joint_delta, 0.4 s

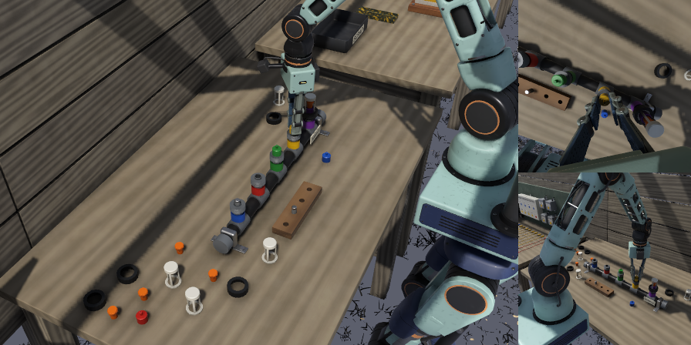R joints 14 29 14 112 -10 40 -38, 483 -13 119, 2 0 -100, 70 -71 1, 21. Torso joints 416. Base. Camera -97 1059 1004, 41 -64 -65, -85 -53 -1

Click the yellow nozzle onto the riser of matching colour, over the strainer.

R497513497498496495504479 T498 B500500500
